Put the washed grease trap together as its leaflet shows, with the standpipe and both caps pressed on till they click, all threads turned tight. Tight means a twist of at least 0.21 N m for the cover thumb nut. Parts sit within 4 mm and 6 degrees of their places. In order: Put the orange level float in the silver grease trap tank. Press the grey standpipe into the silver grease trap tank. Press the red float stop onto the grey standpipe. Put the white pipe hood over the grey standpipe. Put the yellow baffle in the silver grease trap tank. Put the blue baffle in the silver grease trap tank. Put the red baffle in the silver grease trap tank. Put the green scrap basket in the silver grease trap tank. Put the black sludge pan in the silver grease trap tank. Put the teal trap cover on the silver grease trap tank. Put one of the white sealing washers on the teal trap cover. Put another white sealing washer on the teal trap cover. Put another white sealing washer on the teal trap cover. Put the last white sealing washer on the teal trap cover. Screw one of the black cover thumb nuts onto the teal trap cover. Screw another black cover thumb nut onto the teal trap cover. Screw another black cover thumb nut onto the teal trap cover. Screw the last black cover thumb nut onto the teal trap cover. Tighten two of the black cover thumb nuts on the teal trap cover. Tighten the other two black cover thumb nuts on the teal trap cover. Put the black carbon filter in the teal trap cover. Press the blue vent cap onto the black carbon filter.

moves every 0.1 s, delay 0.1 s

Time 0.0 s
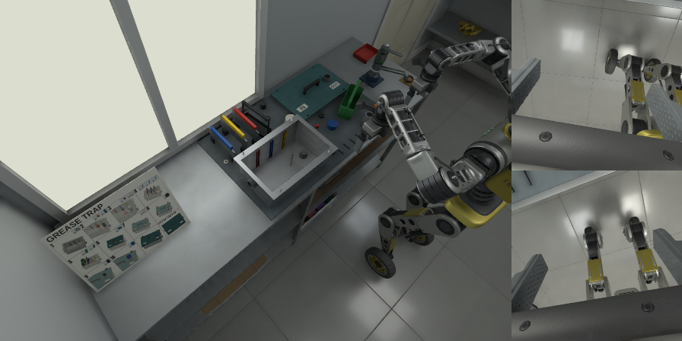C559 R667742480500600500581500558110e734698506 L604731416500600500581500558110e625686348

hold
R500497500 L500497500
R500490500e500491500 L500490500e500491500
R500482500e500482500 L500482500e500482500
R500477500e500477500 L500477500e500477500
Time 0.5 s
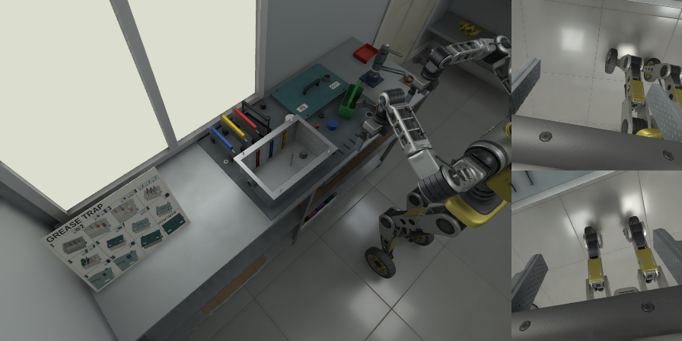C559 R667739480500600500581500558110e734696506 L604727416500600500581500558110e625684348

R500477500e500477500 L500476500e501477500
R500479500e500479500 L500478500e500478500
R500485500e500482501 L500485500e499482499
R500493500 L500494500
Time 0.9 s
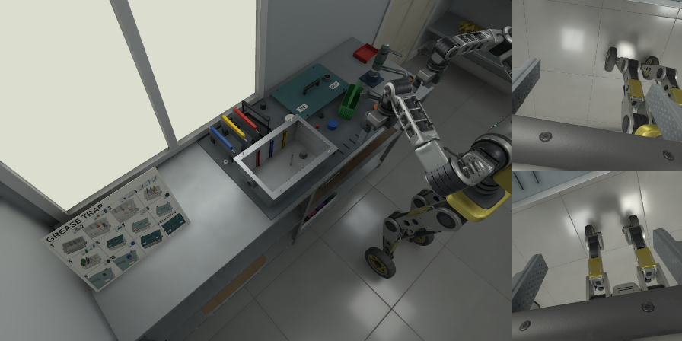C559 R667729480500600500581500558110e734686505 L604718416500600500581500558110e625674348

L500499500
hold
hold
hold
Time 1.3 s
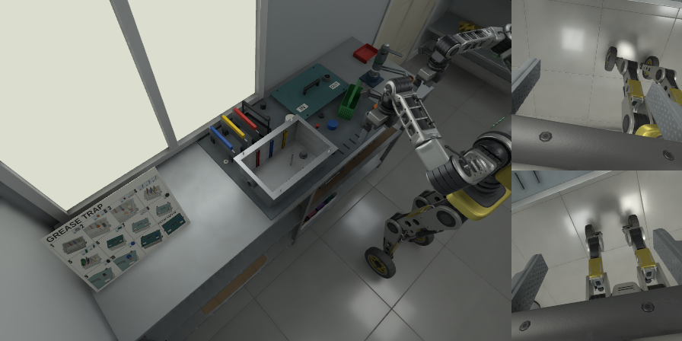C559 R667729480500600500581500558110e734684506 L604717416500600500581500558110e625672348

R514498521501493501500 L509517516506508502500
R529497542502486501500 L518535532512517504500
R538497553502482502500 L523541539514520504500
R540497553502481502500e550506519 L523540538514520503500
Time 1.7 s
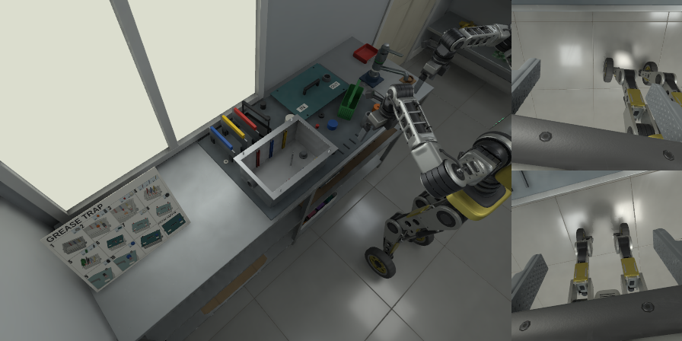C559 R675728492499600502573500569110e741685510 L609727425497599511590498544110e623675348

R541497551502481502500 L522538534514519501500
R542496550502480502500 L519532530513517500500
R544497549502480502500 L512519519508510500500
R546497547502480502500 L505507507
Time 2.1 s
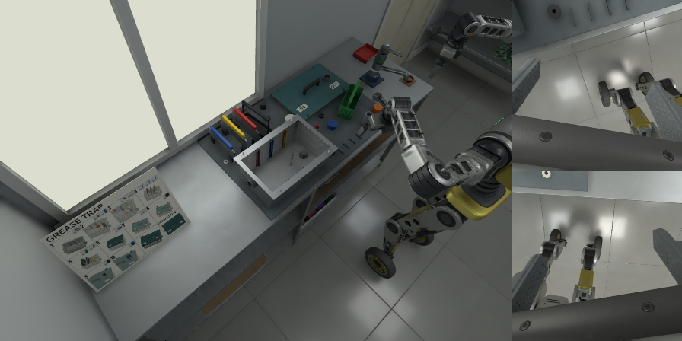C559 R693726514494600503550500587110e763689517 L617741439501596529598493519110e618682350

R548496545501480503500e548509499 L501501501501501500500
R549496544501480503500e545508496
R550496542501480503500e540509494
R551497540501480503500e537509492
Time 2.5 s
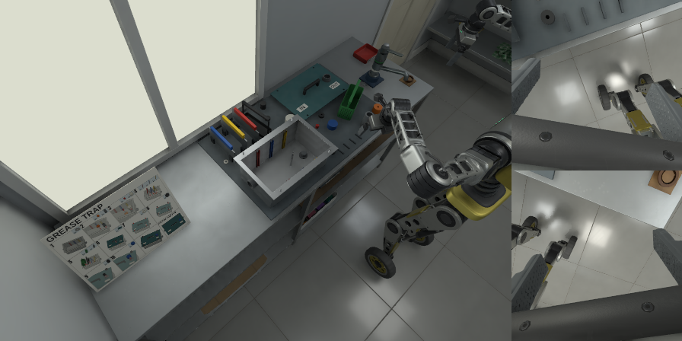C559 R714725534488599502522501597110e784694517 L618742439501595531598493517110e617682351

R553497539501480503500
R554496537501480503500
R555496535501480502500
R556496533500480502500
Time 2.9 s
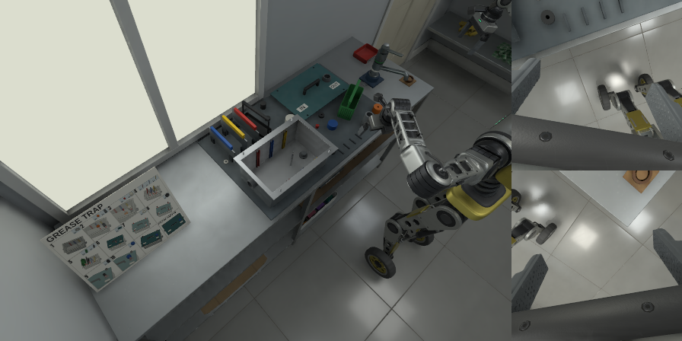C559 R737723551483599498493500600110e799698514 L618742439501595531598493517110e617682351

R557497530500480503500
R558497529500480503500e509498495
R557497526500481502500e502494499
R553497523499482502500e495491501
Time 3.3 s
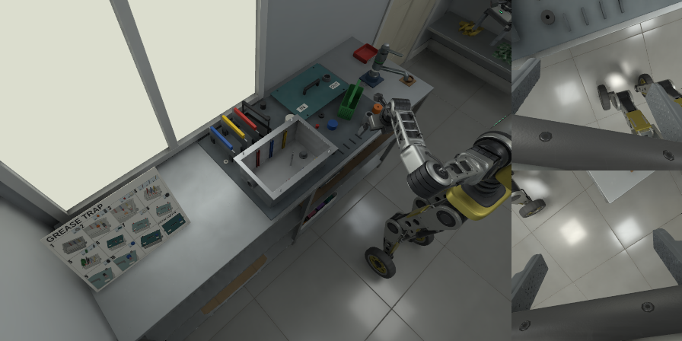C559 R763722564480598492464500593110e805699511 L618742439501595531598493517110e617682351

R546498519499485501500e492485501
R538497515500488501500e490481501
R523497509501492500500e492487500
R509498504
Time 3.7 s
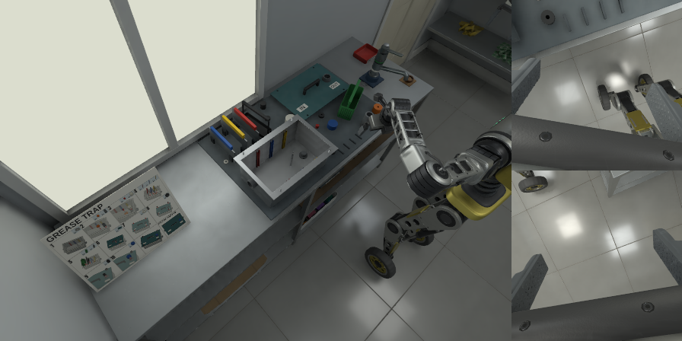C559 R782721571479597486446500584110e803694511 L618742439501595531598493517110e617682351

hold
hold
hold
R500500500500500500500
B500500504
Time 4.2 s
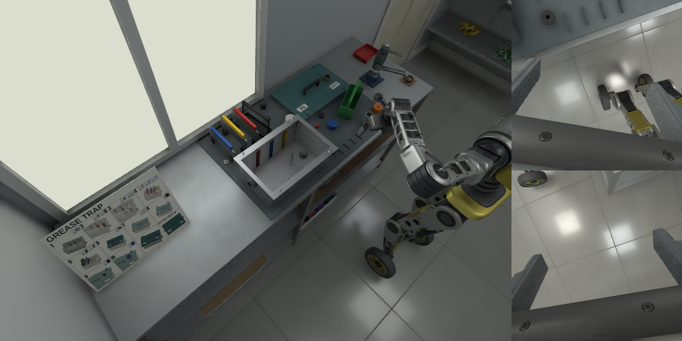C559 R782721571480597487445500583110e801692511 L618742439501595531598493517110e617682351

B500500511
B500500519
B500500527
R498500500 B500500535
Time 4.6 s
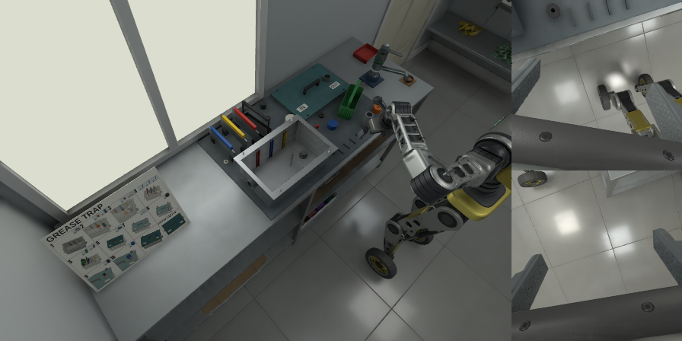C559 R776721573480597486441500581110e798692513 L616742435500595531597493521110e619682347

B500500542
L499500499 B500500549
B500500555
R499500500 B500500561
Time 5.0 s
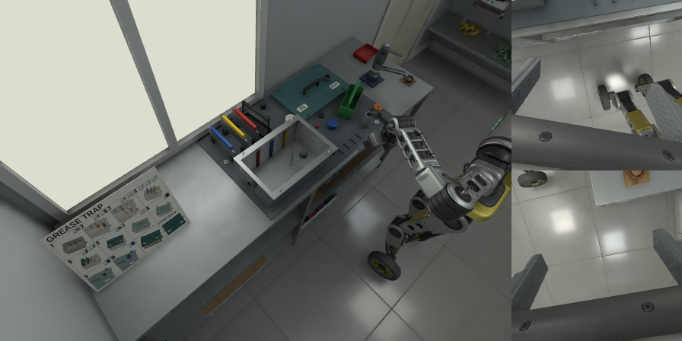C559 R752721577482597483431500572110e784692521 L613742419496595531594493534110e627683334

B500500566
B500500571
L500500499500499500500 B500500575
R500499500 B500500578
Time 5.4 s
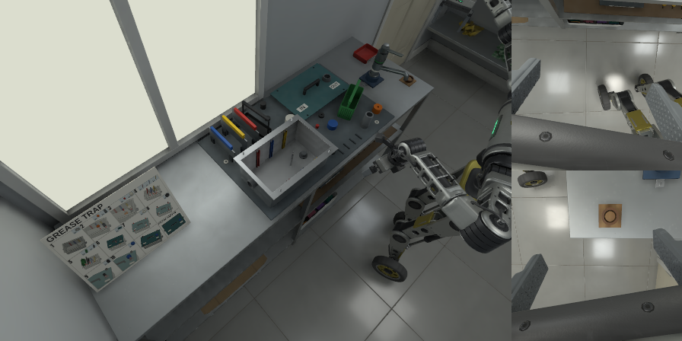C559 R716721578486597480418500557110e760692529 L612742394490595529585493553110e643683314

B500500580
B500500582
B500500583
B500500583
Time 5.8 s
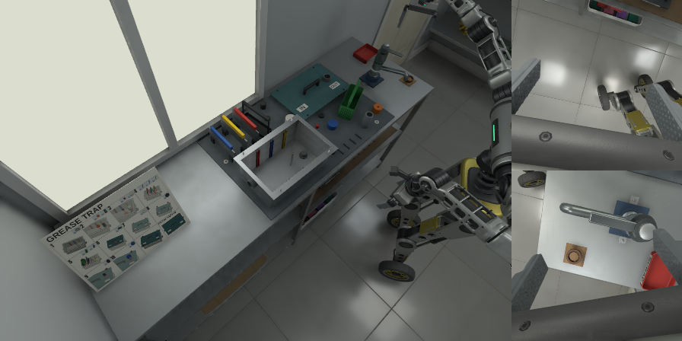C559 R674721569492597477406500535110e728692531 L618742365483595526569493572110e667683295

B500500582
R500500500 B500500581
B500500579
B500500576
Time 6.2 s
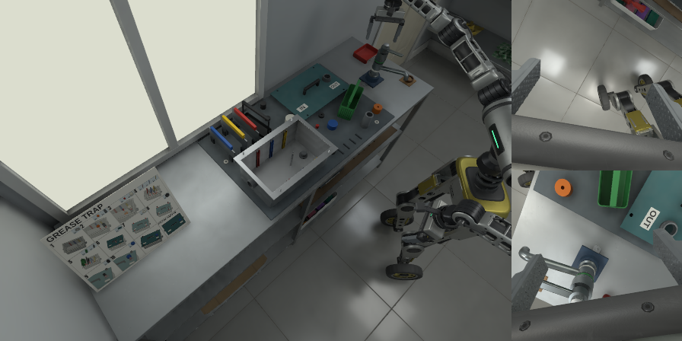C559 R635721549498597476401500511110e697692526 L631742338477595521549493587110e696683282

B500500572
B500500568
B500500563
L500500501 B500500558
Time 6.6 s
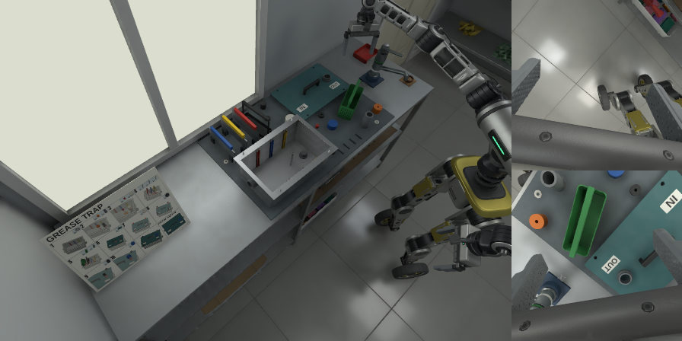C559 R606721525503597476401500489110e671692516 L648742318473595515529493595110e723683277

B500500551
R500500501 B500500544
R501500501 B500500537
L499500500 B500500530
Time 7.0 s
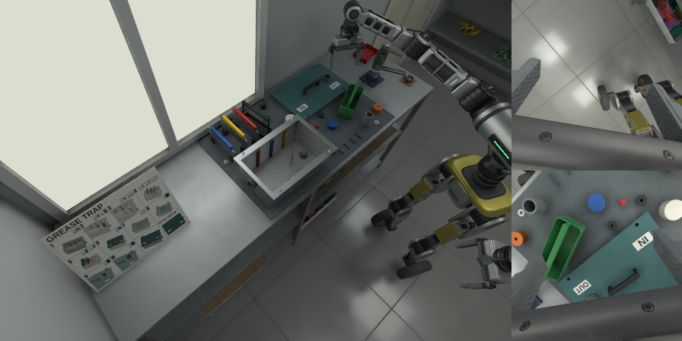C559 R589721505506597477403500475110e654692504 L661742307471595511515493599110e743683277

R500500501 B500500523
R500500501 B500500515
R501500501 L499500501500501500500 B500500507
B504500502
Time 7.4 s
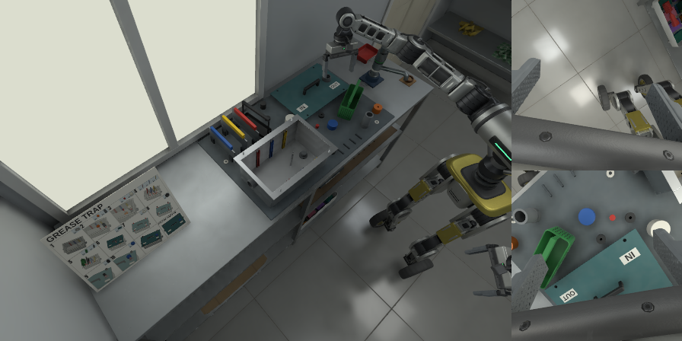C559 R584721496508597477405500469110e647692499 L667742302470595509509493599110e752683278

R500500501 B513500503
B525500507
B536500510
B545501513
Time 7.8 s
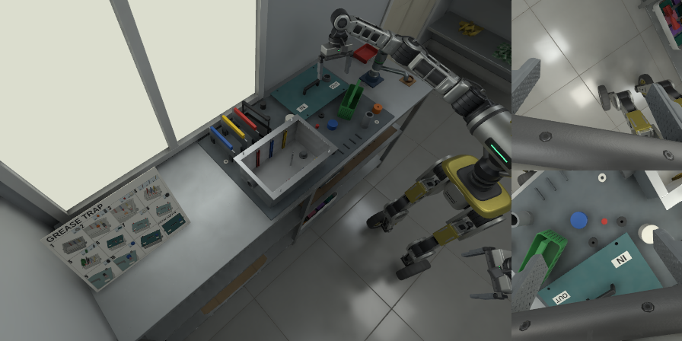C559 R576721492508597477405500468110e641692496 L662742299470595509508493599110e749682277

B553501515
B559501517
B564501518
R499501500 B566501519
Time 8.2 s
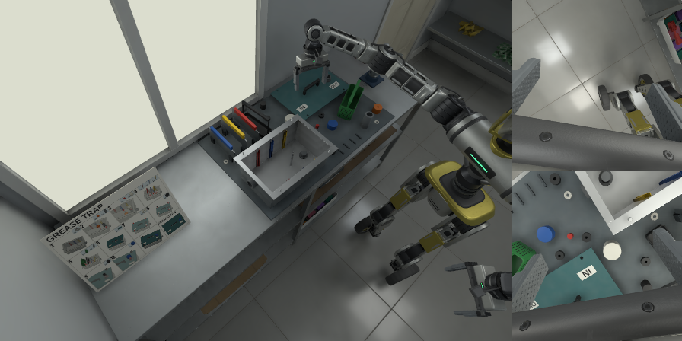C559 R550721476509597477407500463110e616692484 L644742287470595508503493600110e733682270

B566501519
R500500499 L501500500 B565501519
R501500500 L501500500 B562501518
B556501516
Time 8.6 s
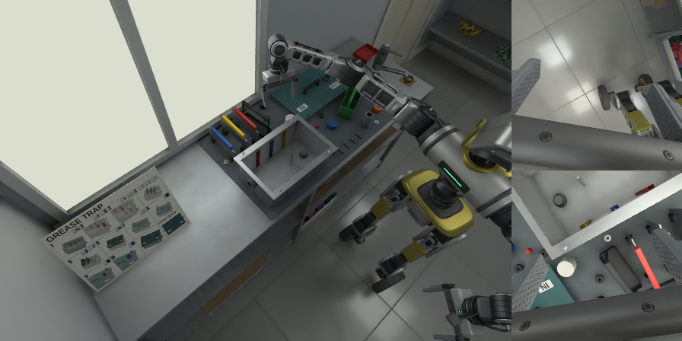C559 R519721454510597478409500458110e585692466 L624742272470595506498493600110e714682259

B549501514
R501499501 B540501512
B531500509
B520500506
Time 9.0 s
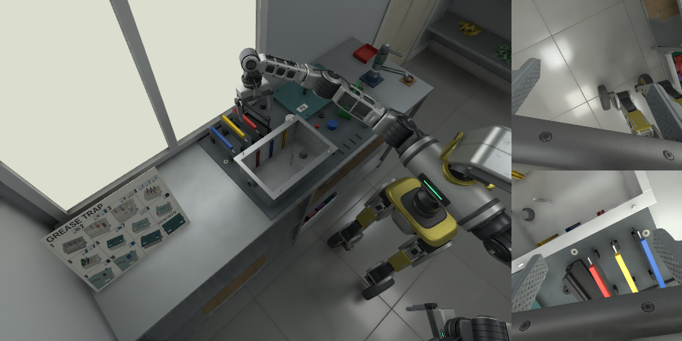C559 R498721438511597479411500454110e562692452 L611742260469595505494493600110e700683251

B509500503
B502500497
B501500487
B504500475
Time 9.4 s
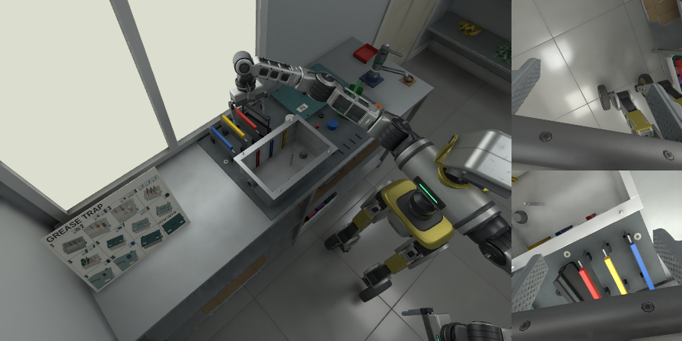C559 R495721436511597479411500454110e556692448 L608742258469595505494493600110e697682248

R499501501 L498500500 B507500464
B509500455
R501500501 L499500501 B510499446
R501500501 B511499438
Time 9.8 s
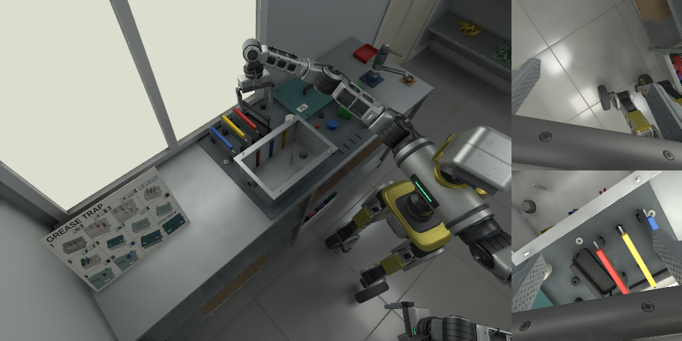C559 R502721454508597477406500465110e563692457 L593742263470595508505493600110e682682244

B512499432
R500500501 B513500427
B514499423
B514499421
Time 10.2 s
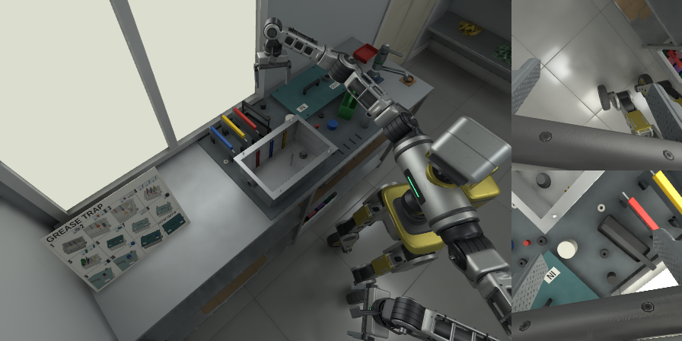C559 R518721482503597476401500485110e578692472 L567742277473595514526493596110e652682239

B514499421
B513499422
B513499425
B512499430
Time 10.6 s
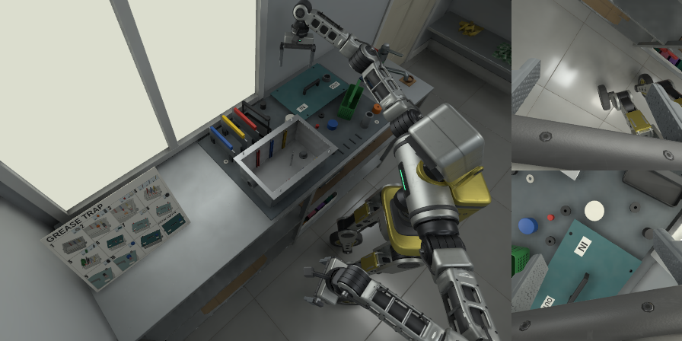C559 R544721510498597476400500509110e600692486 L542742299477595520548493587110e616682242

B512499435
B510500442
B509500451
R499500499 B507500460
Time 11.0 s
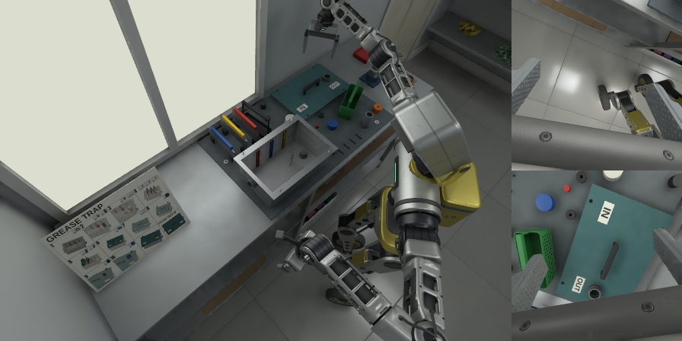C559 R568721527493597477404500528110e619692493 L527742320481595524564493577110e587682250

B505500470
L500500499 B503500481
R500499499 B502500492
R499499499
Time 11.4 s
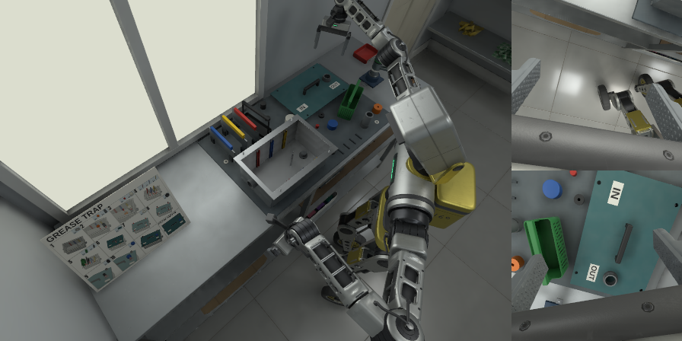C559 R579721532491597477406500535110e629692494 L522742329483595526570493571110e574682256

hold
hold
hold
hold
hold
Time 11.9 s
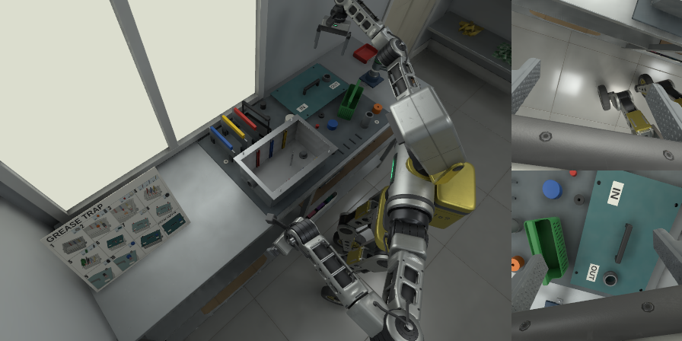C559 R578721532491597477406500535110e629692494 L522742329483595526570493572110e573682256

R513503505501511500460
R527508511502522499460
R538519514502529498466
R541531513503533498500
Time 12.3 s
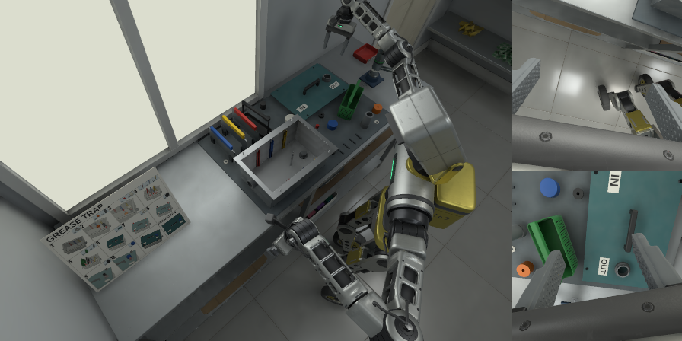C559 R586723535488598482416500554064e636695496 L522742329483595526570493571110e573682256

R542537511503535498500
R543538508502535497500
R544538505501536497500
R544539502501536496500
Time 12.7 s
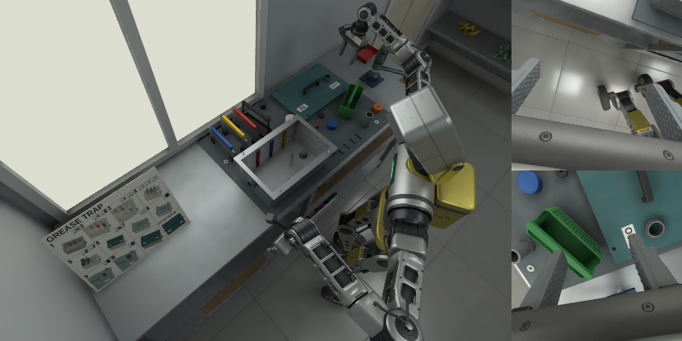C559 R604739539485599493454500589064e659706495 L522742329483595526570493571110e573682256

R543538499500536496500e540521483
R543538495500536496500e537523481
R543539492500537496500
R542539489499537496500
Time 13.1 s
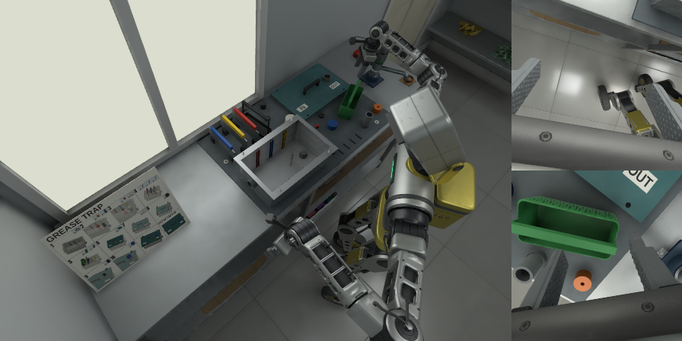C559 R623756538489599501507500600064e677716488 L522742329483595526570493571110e573682256

R541538485498536497500
R541538482498535497500
R540538479498535497500e527515472
R538537476497535497500e523517472
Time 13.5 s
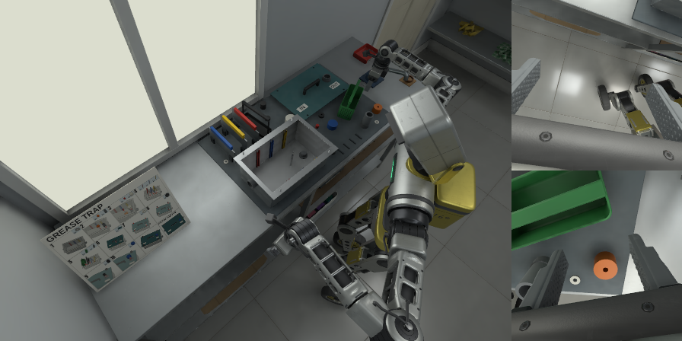C559 R641773531496600503558500582064e691722478 L522742329483595526570493571110e573682256

R536536474497535497500
R533532474497531498500
R521520483498519499500
R508507494499507500500
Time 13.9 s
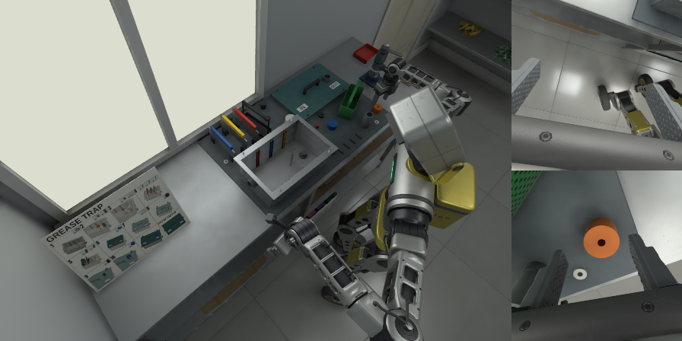C559 R656788520500600500589500546064e700728465 L522742329483595526570493571110e573682256

hold
hold
R500500500500500499500
hold
R500500500500500500500
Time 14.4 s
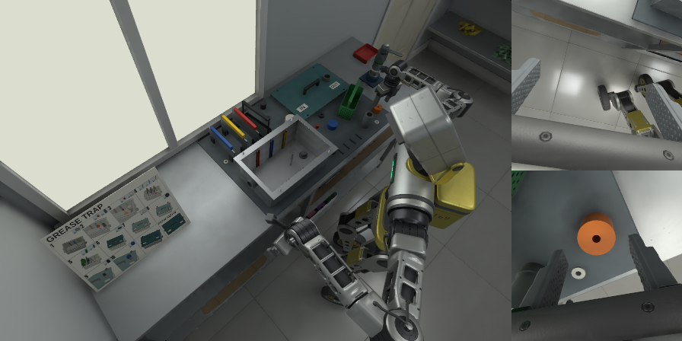C559 R657788520500600500590500544064e701728464 L522742329483595526570493571110e573682256

R500502500
R499514501
R499526501e496508502
R500521501e497508500
